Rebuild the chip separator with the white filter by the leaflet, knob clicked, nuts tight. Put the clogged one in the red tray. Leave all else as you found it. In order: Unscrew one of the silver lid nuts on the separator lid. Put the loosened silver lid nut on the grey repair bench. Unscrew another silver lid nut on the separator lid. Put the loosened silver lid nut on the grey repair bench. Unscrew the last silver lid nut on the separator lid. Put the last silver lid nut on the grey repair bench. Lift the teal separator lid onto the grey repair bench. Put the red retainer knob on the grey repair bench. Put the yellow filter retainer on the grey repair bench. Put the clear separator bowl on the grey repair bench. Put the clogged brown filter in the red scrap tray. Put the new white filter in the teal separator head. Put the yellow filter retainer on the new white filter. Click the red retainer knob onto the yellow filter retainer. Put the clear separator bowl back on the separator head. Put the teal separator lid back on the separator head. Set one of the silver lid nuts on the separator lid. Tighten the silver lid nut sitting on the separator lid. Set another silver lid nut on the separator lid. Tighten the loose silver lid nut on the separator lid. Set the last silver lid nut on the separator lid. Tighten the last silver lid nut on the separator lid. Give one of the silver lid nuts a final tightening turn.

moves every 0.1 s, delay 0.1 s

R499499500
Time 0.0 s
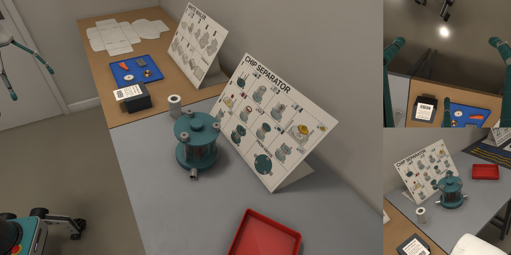C546 R341625426500600500484500599175t500404700i583548700m417548700e364591347

R498496500
R498490500e498491499
R497480500500500499500e495482498
R497471500e493473498
R497464500e492468498
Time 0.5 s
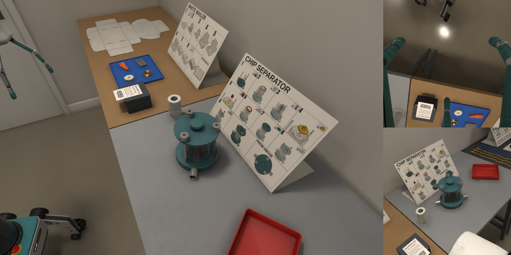C546 R340621426500600500484500599175t500404700i583548700m417548700e363586346

R499464500e493467497
R500467500e493469497
R500469500e494470497
R500470500e495471498
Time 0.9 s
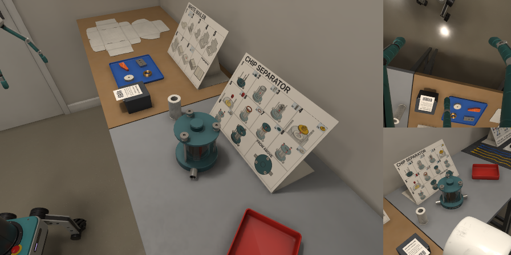C546 R340611426501600500483500599175t500404700i583548700m417548700e361576346

R500472500e497472497
R500478500500500501500e498477497
R500486500e499486497
hold
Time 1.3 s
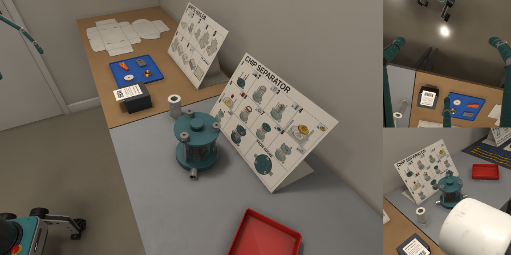C546 R340602426500600500484500599175t500404700i583548700m417548700e360568345

hold
hold
hold
hold
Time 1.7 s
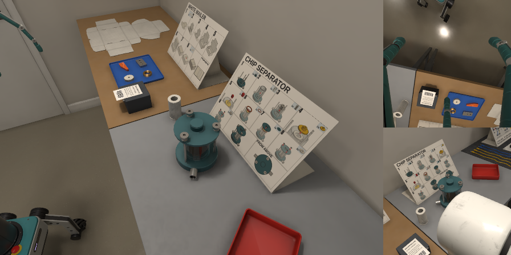C546 R341602426500600500483500599175t500404700i583548700m417548700e360568345

B503500502
B511499506
B523497513
B536495519
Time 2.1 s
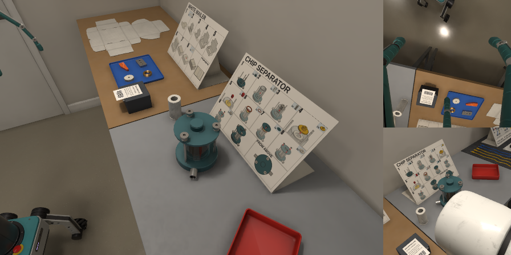C546 R343602428500600500482500598175t500404700i583548700m417548700e364568347

B547494525
B555494530
B561494534
B565494536
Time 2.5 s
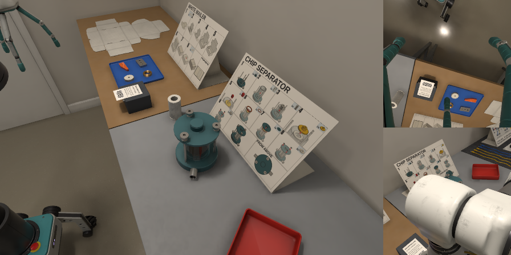C546 R358602436500600500474500596175t500404700i583548700m417548700e386568357

B567494536
B565494535
B560494532
B552494529
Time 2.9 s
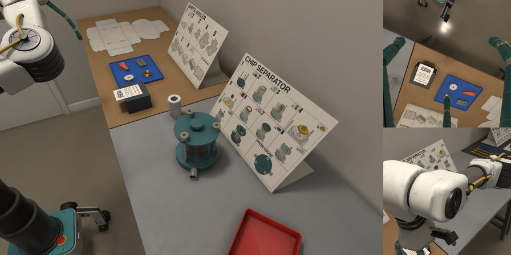C546 R376602448499600500464500593175t500404700i583548700m417548700e411568372

B543495524
B532496518
B520497511
B508499505
